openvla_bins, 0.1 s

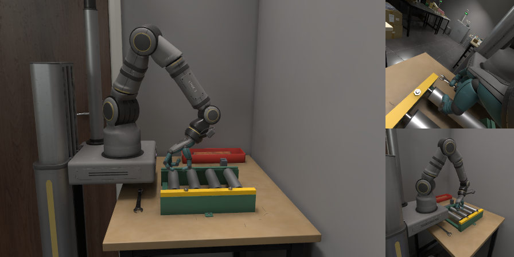R -47 141 1007, 1 100 -4, -99 0 -14, 14, tips 14 21 91, 14 58 91, 6 37 62. Base. Camera 465, 1 -98 -21

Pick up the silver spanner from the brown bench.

128 128 128 128 128 128 43 128 128 128 128 128 128 128 128 128 127 128 128
